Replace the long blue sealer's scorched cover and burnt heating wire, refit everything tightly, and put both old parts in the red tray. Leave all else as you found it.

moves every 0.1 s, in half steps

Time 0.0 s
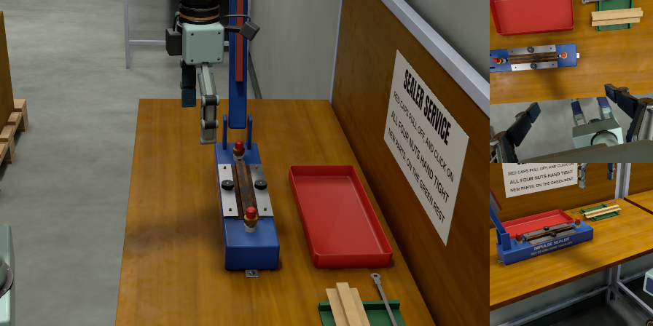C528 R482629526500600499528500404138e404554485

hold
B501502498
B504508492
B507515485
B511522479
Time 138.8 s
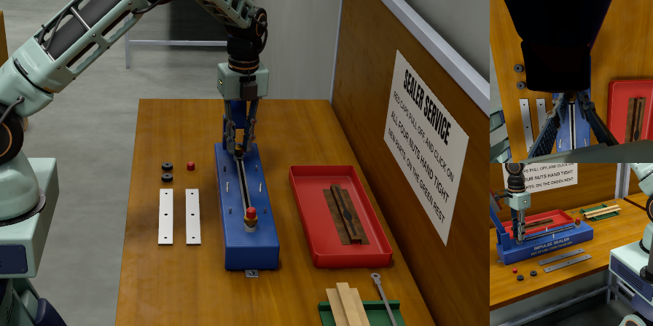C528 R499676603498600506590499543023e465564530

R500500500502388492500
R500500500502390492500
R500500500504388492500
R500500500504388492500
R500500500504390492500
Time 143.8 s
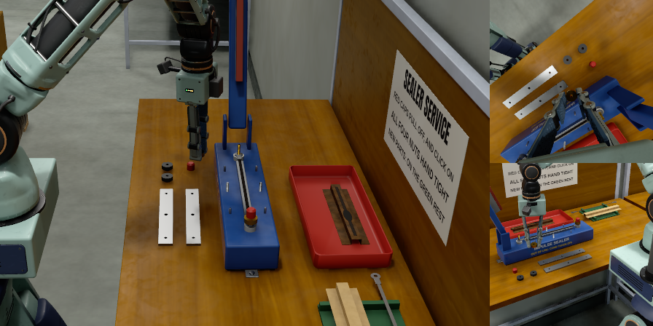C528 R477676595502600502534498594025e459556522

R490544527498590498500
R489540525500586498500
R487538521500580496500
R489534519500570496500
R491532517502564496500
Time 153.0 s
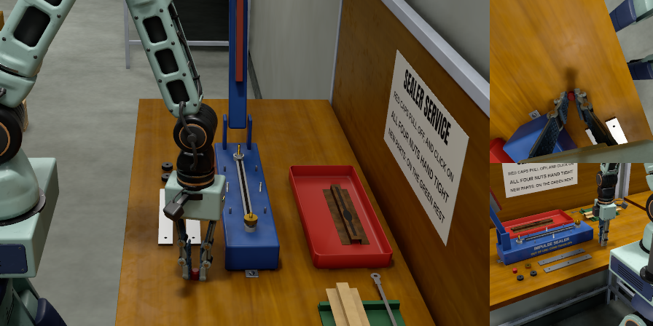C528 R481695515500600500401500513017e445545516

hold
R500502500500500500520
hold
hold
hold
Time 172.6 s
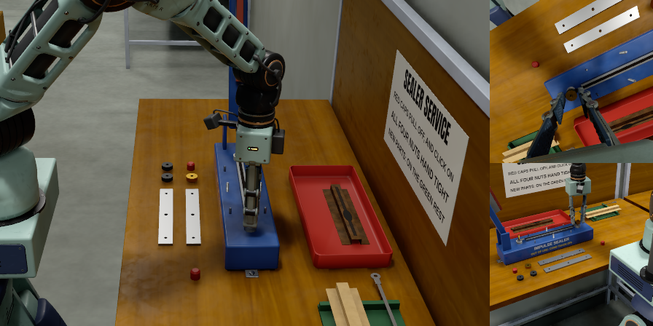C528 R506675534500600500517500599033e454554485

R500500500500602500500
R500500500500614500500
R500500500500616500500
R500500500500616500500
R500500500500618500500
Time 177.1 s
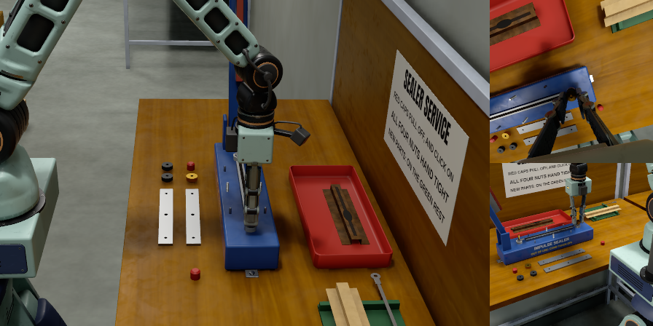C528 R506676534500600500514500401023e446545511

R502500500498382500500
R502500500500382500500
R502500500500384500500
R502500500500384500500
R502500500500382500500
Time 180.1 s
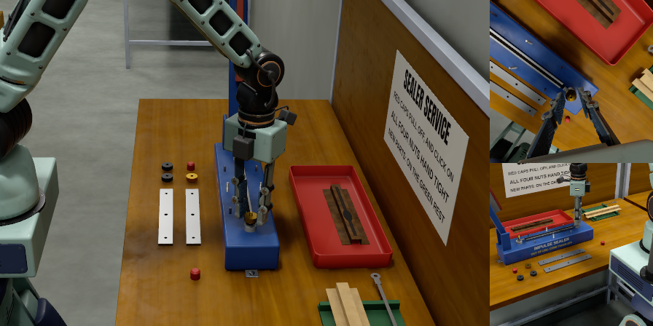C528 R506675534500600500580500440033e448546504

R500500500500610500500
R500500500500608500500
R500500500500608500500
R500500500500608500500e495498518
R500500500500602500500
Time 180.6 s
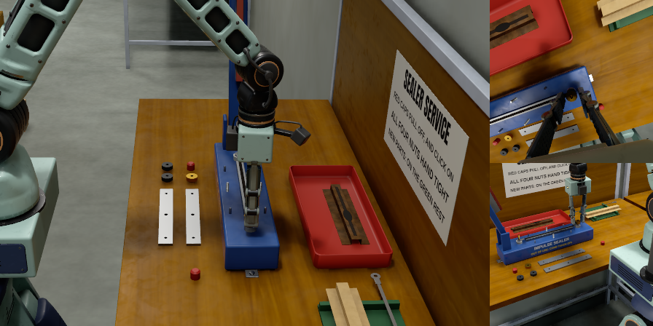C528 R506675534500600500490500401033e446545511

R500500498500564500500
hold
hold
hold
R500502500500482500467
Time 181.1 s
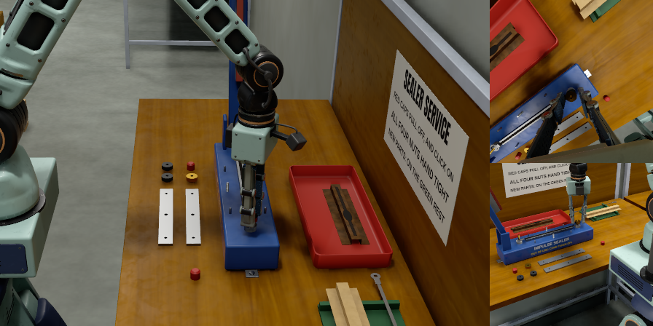C528 R506675534500600500473500404033e446545512

R500502500500458500500
R500500500500428500500
R500500500500404500500
R498500500500392500500
R498500498500390500500
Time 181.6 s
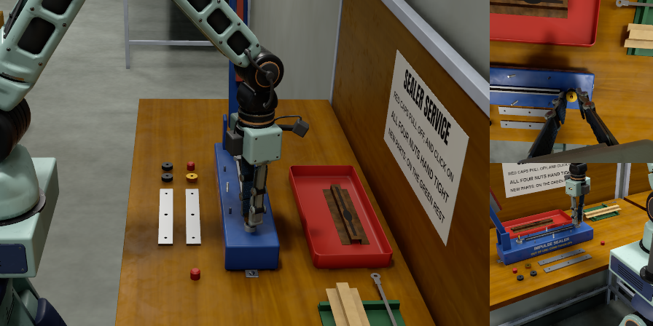C528 R506676534500600500550500413023e447546508

R500500498498390500500
R500500498498388500500
R500498498500392500500
R500498498500390500500
R500498498498390500500e510510465
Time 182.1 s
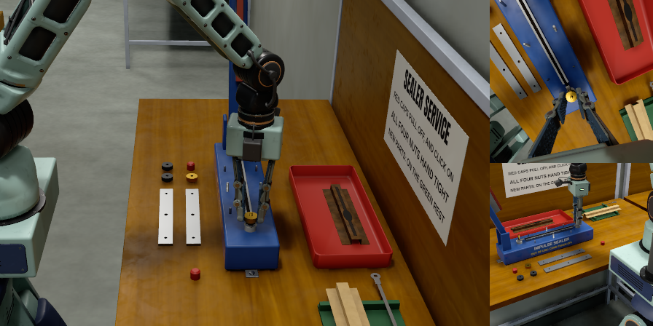C528 R506675535500600500600500499023e449547500

R502498498498388500500
R502496498500390500500
R502496498500390500500
R502496498498390500500
R502500498498392500500
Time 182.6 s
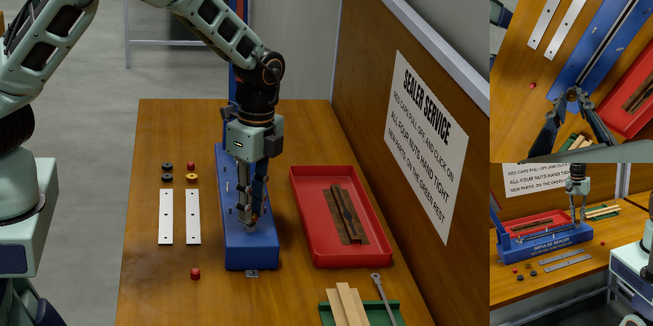C528 R506675534500600500551500586023e452551491

R502500498500390500500
R502498498502396500500
R502498500500434500500
R502500500
hold
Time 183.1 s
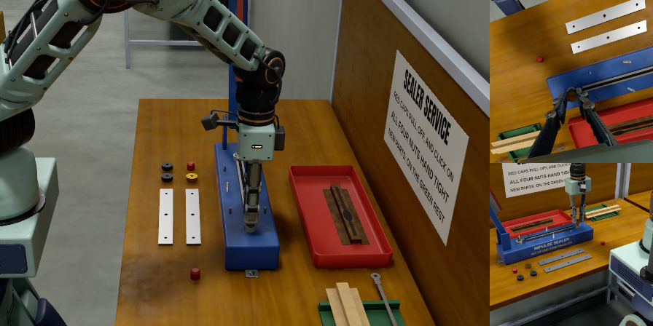C528 R506674534500600500493500600023e454554484

hold
R502490500
R502478500
R500468500500506498500
R494466500500512498500e476484497
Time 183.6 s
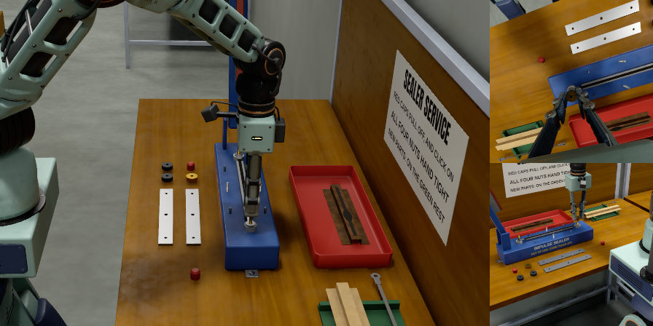C528 R506669534500600500496500600023e452552484

R474488495500524500500e474482501
R453514491500532502500
R445526491500534500500
R445530489500534500500
R445532489500532500500
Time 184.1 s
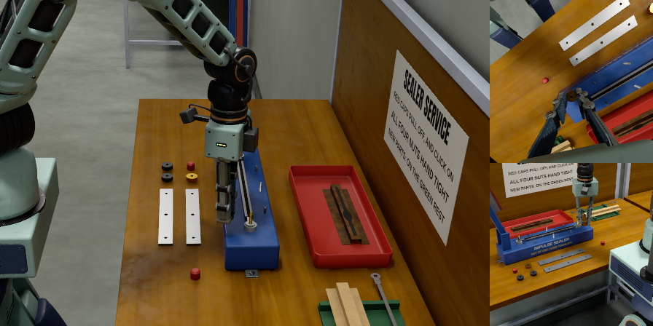C528 R493674532500600500525500597023e444547486

R451530489500528500500
R455528491500526500500
R459528492500526502500
R466530494500524502500
R474534495500524500500
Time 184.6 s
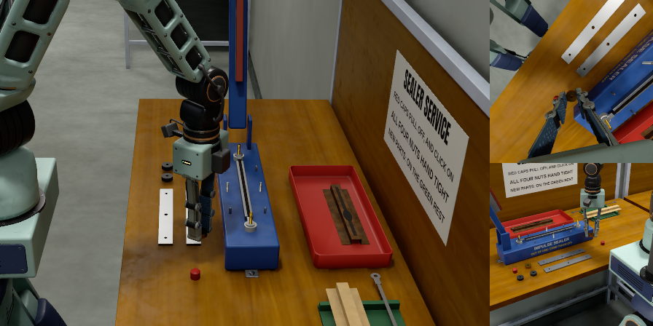C528 R482682529500600500548500588023e441544490

R482534497500522500500
R490534499500520500500
R496532498500516500500
R498528498500514500500
R500524500500512500500
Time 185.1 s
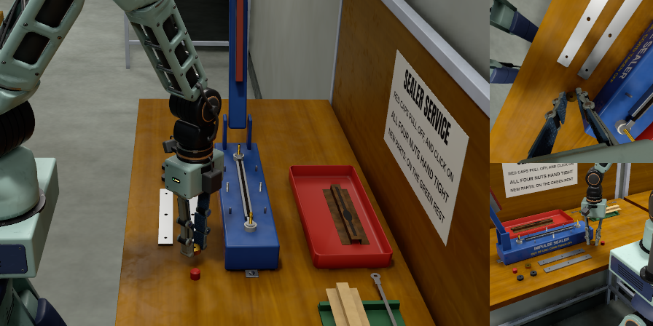C528 R480691529500600500562500579023e447547493

R500520500500508498500
R500516500500506498500
R500512500500504500500
hold
hold
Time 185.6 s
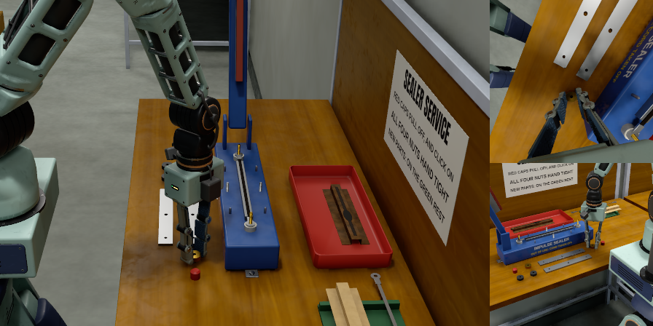C528 R480694529500600500565500576023e450549495

hold
R500500500500500500511
hold
hold
hold
R500498500
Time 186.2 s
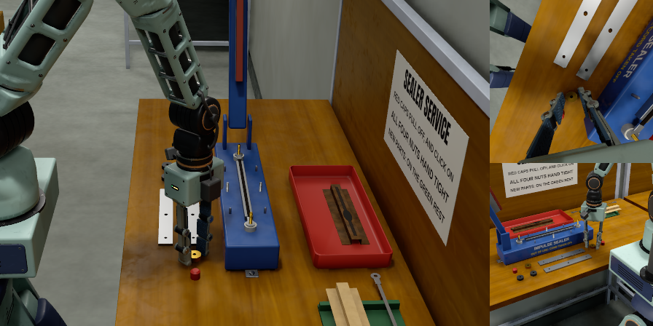C528 R480694529500600500565500576034e450549495

R500484500500502500500
R500468500502504500500
R502452502506512500500
R508442504510522501500
R529438510512532503500
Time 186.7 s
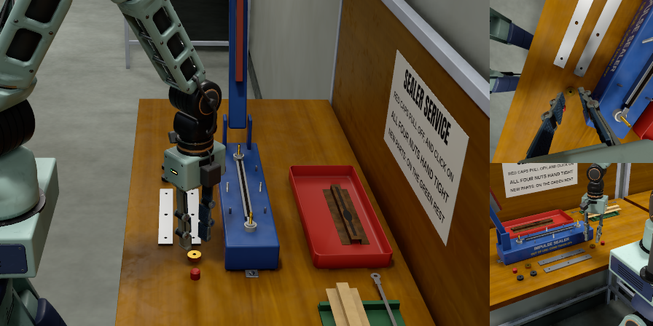C528 R481684529500600504572497569034e441544492

R549438517514540505500
R565442524516542507500
R572448526516540507500
R570456526516538507500
R563466522514536507500
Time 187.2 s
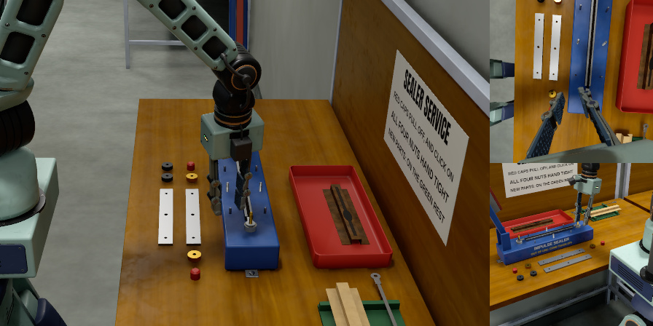C528 R497669535498598518592495538034e440545487

R551488517515536509500
R539512514515536509500
R521526509510528507500
R506530504506518506500
R500520502504510502500
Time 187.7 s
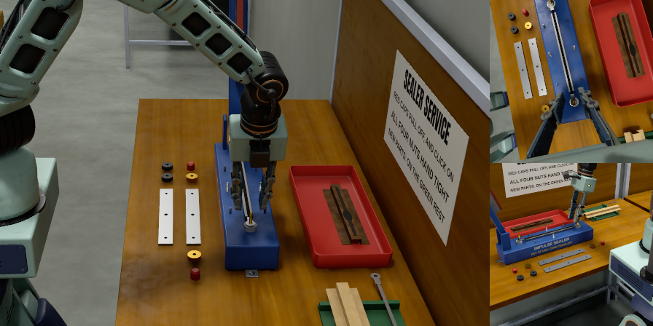C528 R506672539497596529599500511034e448550483

hold
hold
hold
R500500500500498500482
hold
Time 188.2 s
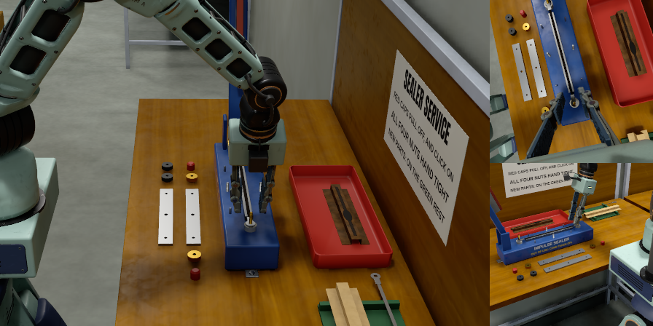C528 R506673539497595530600500509034e449551483

R500500500500500500500
hold
R500502500
R500510500
R500518500
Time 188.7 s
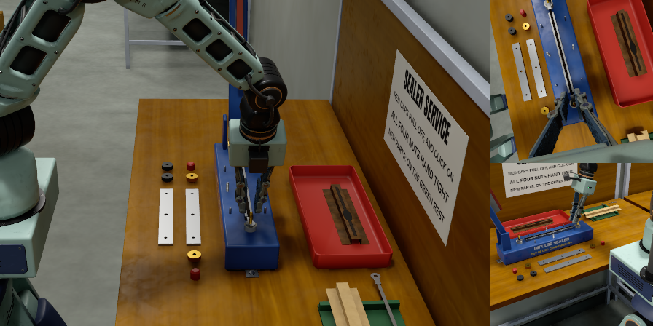C528 R506674539497595530600500509016e449551483

R500518500
R498516500
R498514500
R500512500
hold
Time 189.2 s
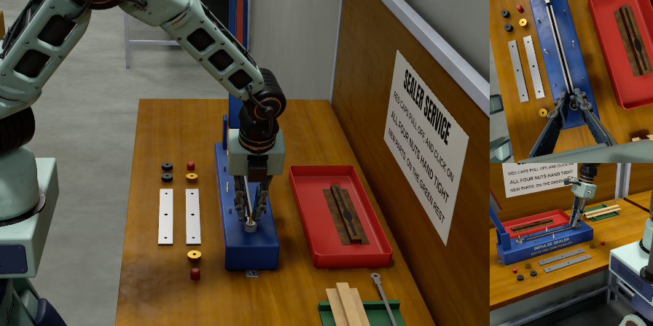C528 R505678539497595530600500509016e452553483

R500502500
hold
hold
R500500500500500500484
hold
hold
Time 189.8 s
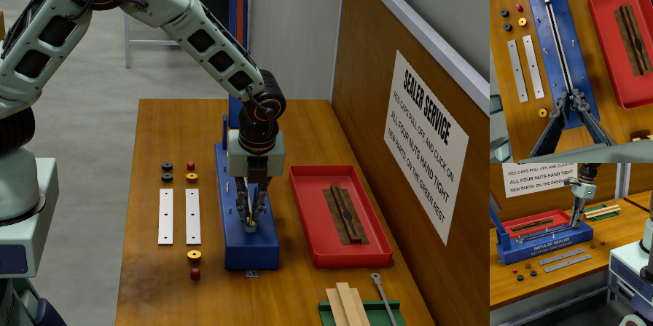C528 R505678539497595530600500509010e452553483

hold
hold
hold
R500494500
R500482500
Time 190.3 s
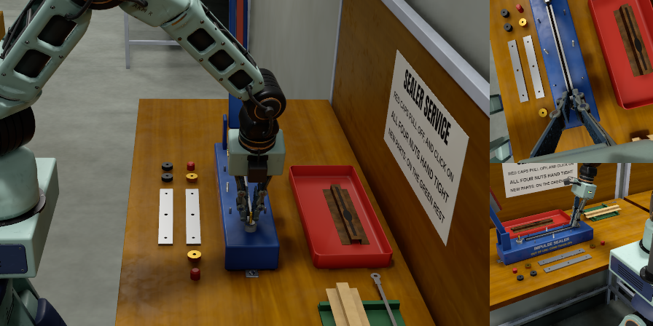C528 R505677539497595530600500509009e451553483

R500470500
R500460500
R512464501
R534478500
R556498499
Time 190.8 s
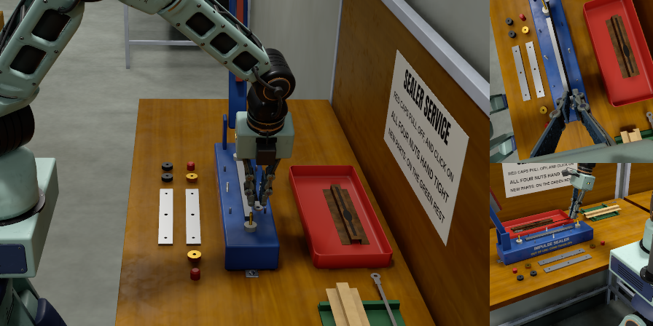C528 R510669539497596529600500509009e449551483

R572514500
R582526501
R588530501500502498500
R592532499
R588530499
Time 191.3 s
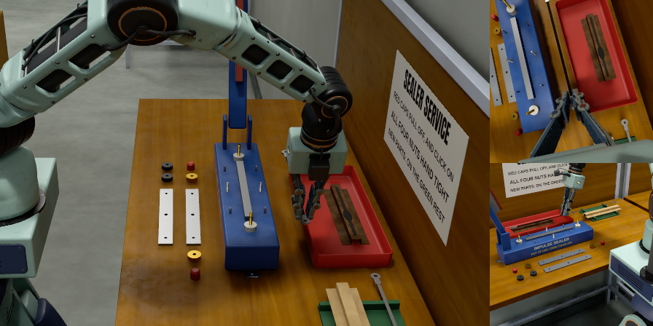C528 R534677539496595530600501509009e465565484

R576526500
R566524498500502498500
R552526501
R534528500
R518522499
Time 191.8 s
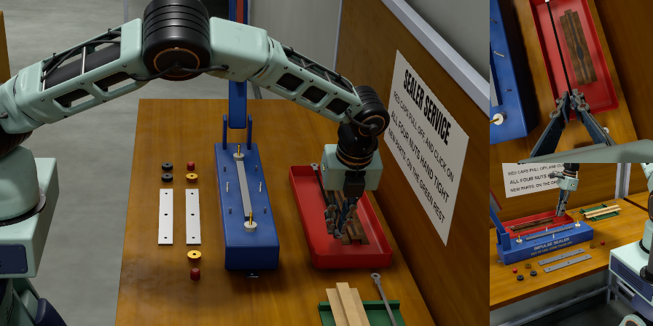C528 R548684539497595530600501508009e476578487

R506510500
hold
hold
R498510498
R498522494
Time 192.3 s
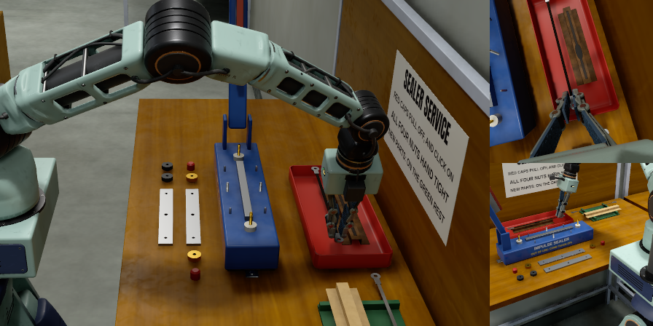C528 R548686539497595530600500508009e477579487

R498528494
R498524494
R498520498
R498518500
R498516500
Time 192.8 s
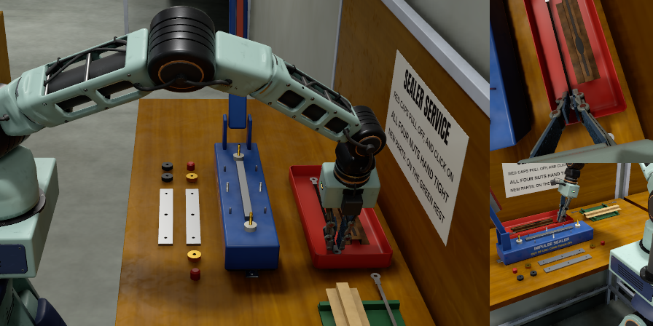C528 R547692538497595530600500508009e478582486

R500514500
hold
hold
R500498500
hold
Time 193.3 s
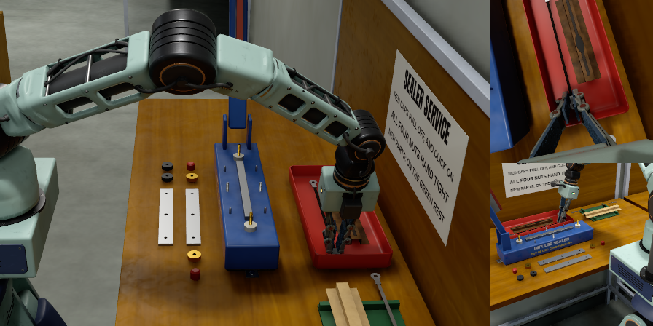C528 R547694538497595530600500508009e479583486

R500500500500500500513
hold
hold
hold
R500496500
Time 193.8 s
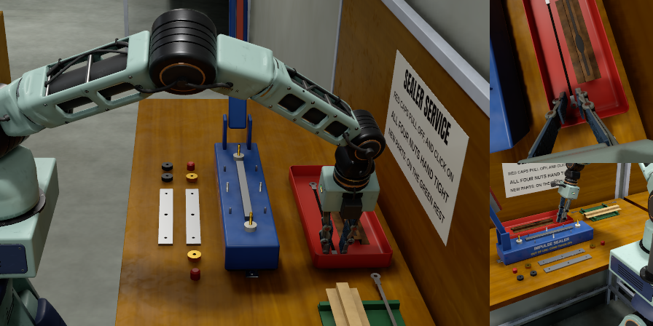C528 R547694538497595530600500508022e479583486

R500482500
R500466498
R501454488498500500500
R506452472494500500500
R517466441492500498500
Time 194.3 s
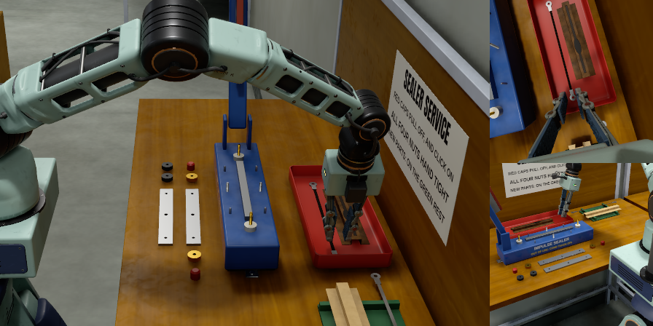C528 R548683533498596527600500508022e476578486

R523484413490502499500
R524492398488502501500
R524494400488502501500
R526496398488502501500
R528494396486502499500
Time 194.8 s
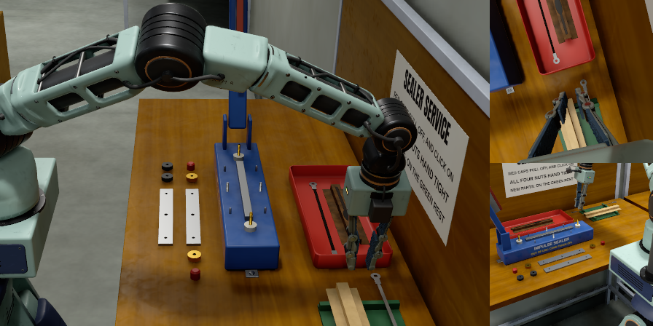C528 R556681506498599517600501506022e475580481

R526494398486502499500
R526494398488502499500
R524494400488502499500
R523496407488502499500
R521496419488502499500
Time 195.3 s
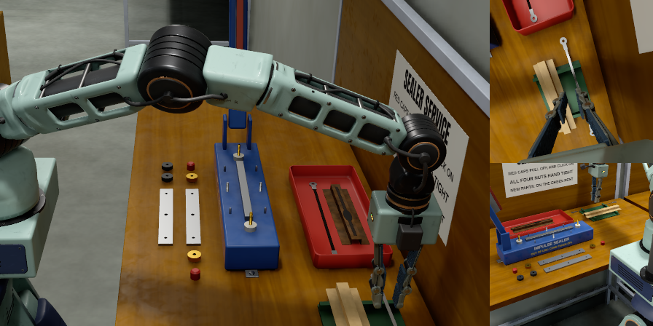C528 R562680479500600506600500504022e477586477

R518500431490502499500
R515508451492500498500
R508516467494500500500
R505514486496500500500
hold
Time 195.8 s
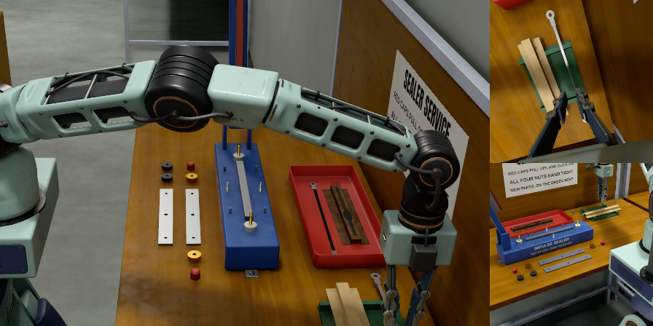C528 R565682469500600501600500504022e480592476

hold
hold
R506516502498496500500
R512530505500492500500
R512536507500492500500
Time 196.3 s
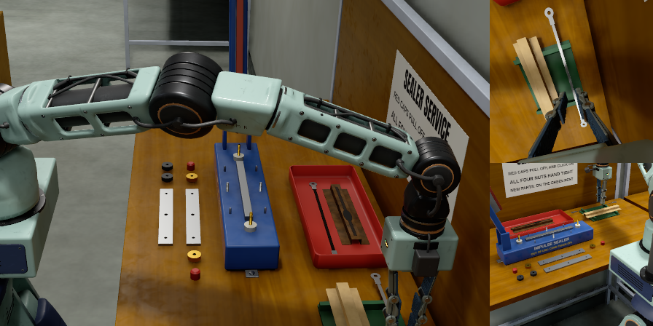C528 R567686470500600500600500508022e481595477

R508532504
R504526502
R502522500
R500512500
R500504500
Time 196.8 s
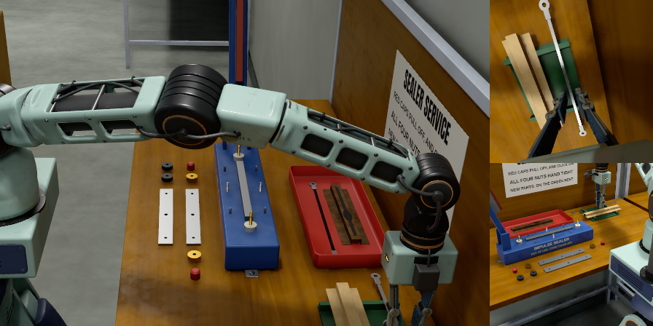C528 R568692471500600500600500508022e483600478

hold
hold
R500500500500498500478
hold
hold
hold
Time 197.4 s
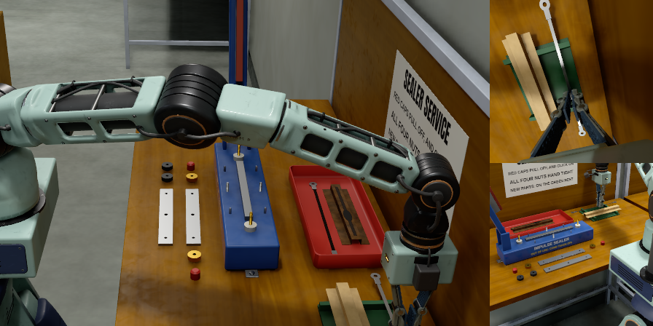C528 R568692471500600500600500509005e483600478

hold
hold
hold
hold
R500488502
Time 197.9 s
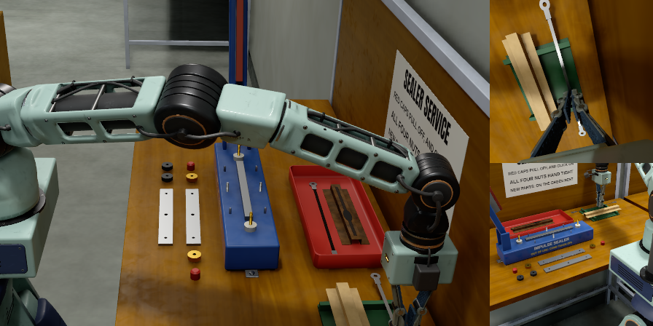C528 R568692471500600500600500509005e483599478

R498476504
R489472517e488470493
R476478531
R467482546
R457484559
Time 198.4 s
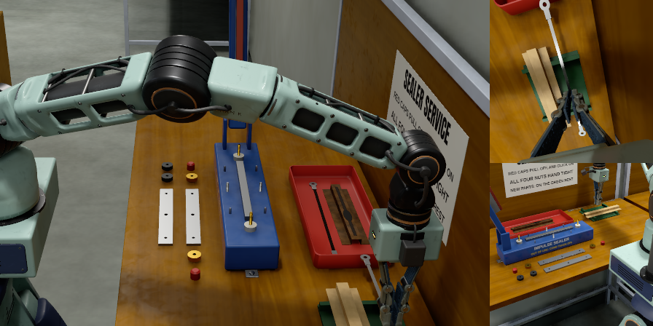C528 R562686479500600500600500509005e479589477

R452484569
R446484575
R443482581
R441482584
R441482584
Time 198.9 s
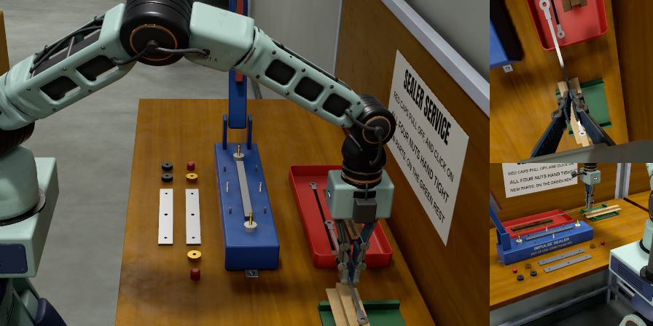C528 R547681500501600499600499509005e471571483

R441482584
R441482586
R441482586
R441482586
R441480586502500502500
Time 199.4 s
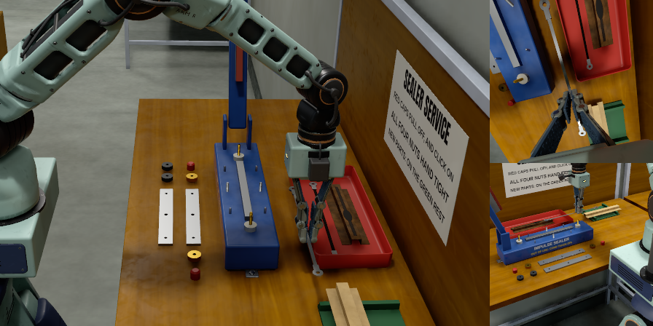C528 R530676523500600500600500510005e463559493

R441482584
R443482581
R445484581
R448484575
R454486565
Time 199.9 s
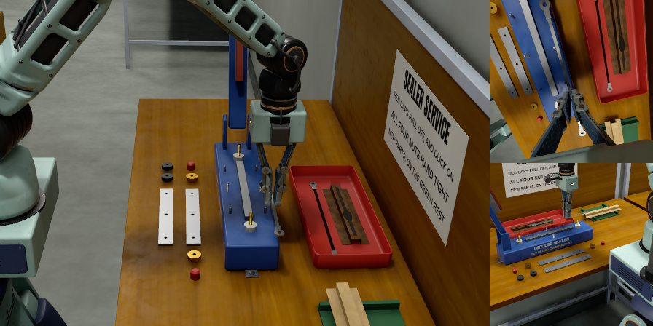C528 R515672545500600500600500510005e455552503

R457486559
R461488554
R467492548
R472494542
R476498535
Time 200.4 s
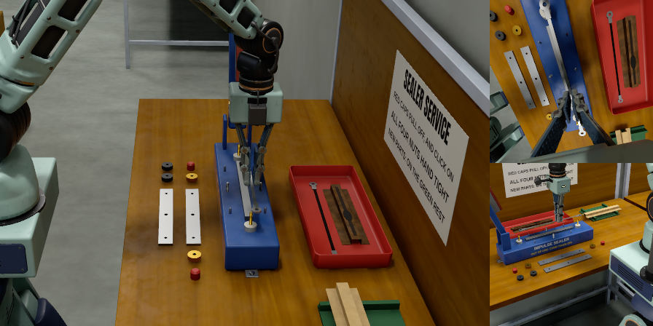C528 R505669558500600500600500510005e452549509

R483508523
R491514513
R496510504
R500504502
hold
hold
